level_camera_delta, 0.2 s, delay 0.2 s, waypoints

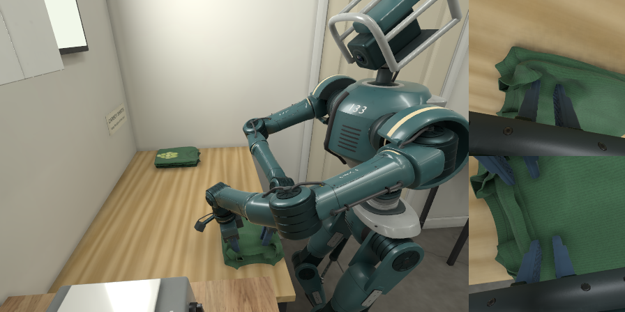R 92 629 645, -23 97 -2, -13 -1 99, 18. L -7 630 623, 22 97 4, -15 0 99, 20. Base. Camera 1458, -1 44 90, 100 2 0

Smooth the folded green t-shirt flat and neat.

R499501500500500500503 L500502500500500500500 B500500500
